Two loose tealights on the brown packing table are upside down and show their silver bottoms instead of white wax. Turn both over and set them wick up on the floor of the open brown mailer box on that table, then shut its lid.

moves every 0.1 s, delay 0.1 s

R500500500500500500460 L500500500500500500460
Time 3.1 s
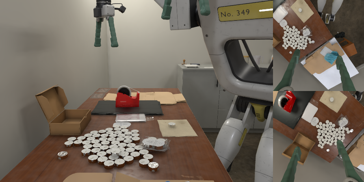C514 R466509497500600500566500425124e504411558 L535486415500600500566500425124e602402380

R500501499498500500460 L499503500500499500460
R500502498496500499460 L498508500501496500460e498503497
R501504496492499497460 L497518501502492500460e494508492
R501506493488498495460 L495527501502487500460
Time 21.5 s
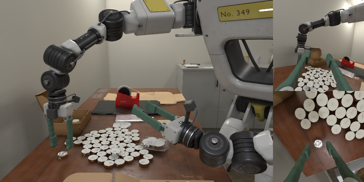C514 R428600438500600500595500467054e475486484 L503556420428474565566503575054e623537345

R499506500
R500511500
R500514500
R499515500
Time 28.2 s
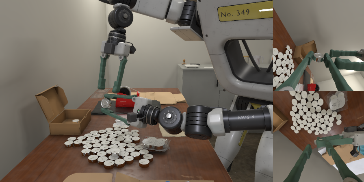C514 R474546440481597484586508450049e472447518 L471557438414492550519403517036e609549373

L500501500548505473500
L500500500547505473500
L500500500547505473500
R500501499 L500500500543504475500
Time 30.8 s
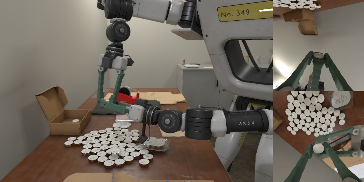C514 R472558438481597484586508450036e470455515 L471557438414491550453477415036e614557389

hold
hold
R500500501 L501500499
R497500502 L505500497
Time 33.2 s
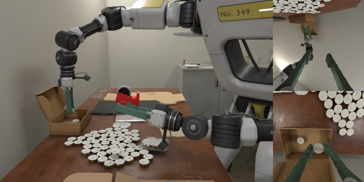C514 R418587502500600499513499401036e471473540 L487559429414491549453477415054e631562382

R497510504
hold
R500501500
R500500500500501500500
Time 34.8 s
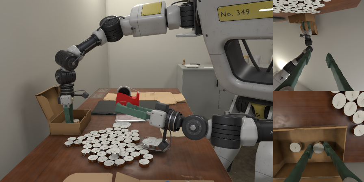C514 R416608504500600500508500400036e470487532 L487559429414491549453477415054e631562381

hold
R500500500
hold
hold
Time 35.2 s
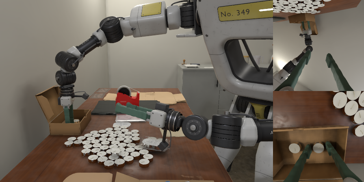C514 R416609504500600500508500400051e470488531 L487559429414491549453477415054e631562382

hold
R500494500
R500486500
R500475500500500501500
R500466501
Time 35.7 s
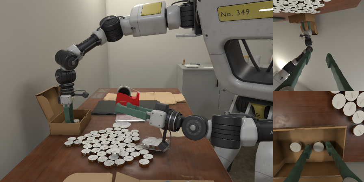C514 R416606504500600500508500400051e470486533 L487559429414491549453477415054e631562382

R498462503500501504500
R496463506500502508500e505477530
R494466509500504512500
R492469512500505515500
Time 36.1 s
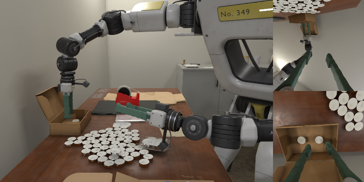C514 R415591505493600500507500400051e472477543 L487559429414491550453477415054e631562382

R491470513500505517500
R490470513500505517500
R490470512500505517500
R489469511500504516500
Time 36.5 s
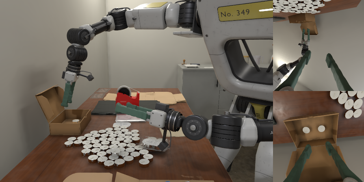C514 R411577511469595501499501400051e478473560 L487559429414491550453477415054e630562381

R484466509500503512500
R478463507500502508500
R471464504e498490498
R466468503e492486487
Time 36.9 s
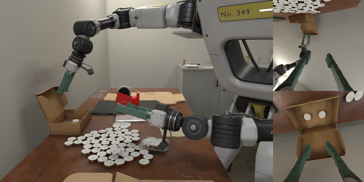C514 R404562515452587503494500400051e483471568 L487559429414491550453477415054e630562381

R459478501
R455491502
R457506503
R464518503
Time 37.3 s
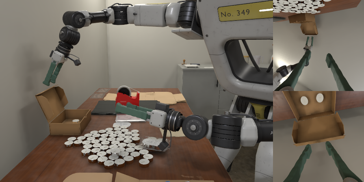C514 R387553516452587503494500400051e478467560 L488559429414491549453477415054e631562382

R478525501
R493526500
R511519500
R525510499
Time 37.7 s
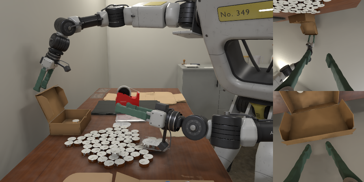C514 R377562517452588503494500400051e474470551 L487559429413491549453477415054e631562381

R533503498
R538503498
R538505498e512499524
R537507498
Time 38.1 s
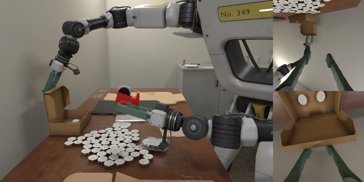C514 R390564516451587503494501400051e478472560 L488559429414491549453477415054e631562381

R536510498
R535514498
R532519498499500498500
R529523498499500497500
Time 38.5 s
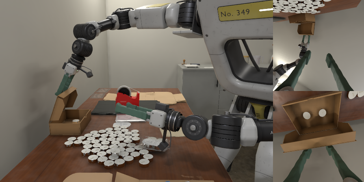C514 R405568515451587503494500400051e483473568 L487559429414491550453477415054e630562382

R525527499500500497500
R522530499500500498500
R518531499500500498500
R513529499500500498500
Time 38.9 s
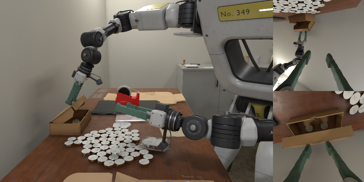C514 R417579514454589503494500400051e484475570 L487559429414491550453477415054e631562382

R508524499499500498500e496503493
R504519500
R502513499
R502510500500500499500
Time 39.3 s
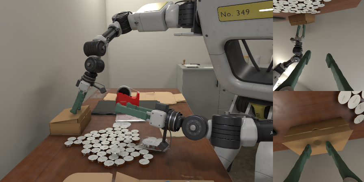C514 R421590514456590503493500400051e482477567 L487559429414491549453477415054e631562382

R501507500
R500505500
R500504500
R500503500e501505501
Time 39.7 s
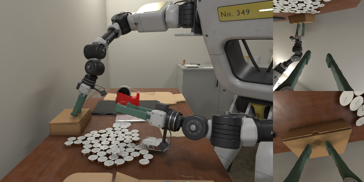C514 R421593514456590503493500400051e482478566 L487559429414491549453477415054e631562381

R500503500
hold
hold
R501495500500500500540
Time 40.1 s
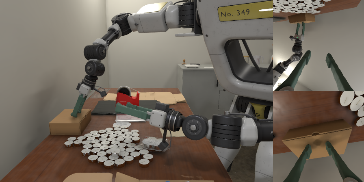C514 R421594514456590503493500400051e482479566 L487559429414491549453477415054e631562381

R503487500500500500540
R505474500500500500540
R508466500500500500540
R507470499500500500540
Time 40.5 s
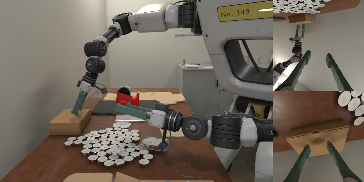C514 R422588514456590503494500400064e483478569 L487559429414491550453477415054e631562382

R504481499500500500540
R502491500500500499532
hold
hold
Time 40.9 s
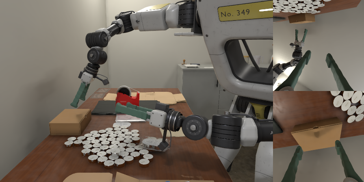C514 R425579514456590502494500400121e486476572 L487559429414491549453477415054e630562382

hold
hold
hold
hold
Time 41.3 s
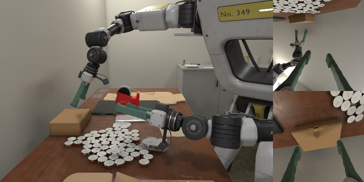C514 R425579514457590502494500400124e486476572 L487559429414491549453477415054e631562382

hold
hold
hold
hold
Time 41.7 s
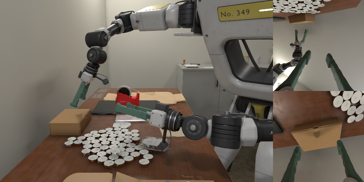C514 R425579514457590502494500400124e486476572 L487559429414491550453477415054e631562382

hold
hold
hold
hold
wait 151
done
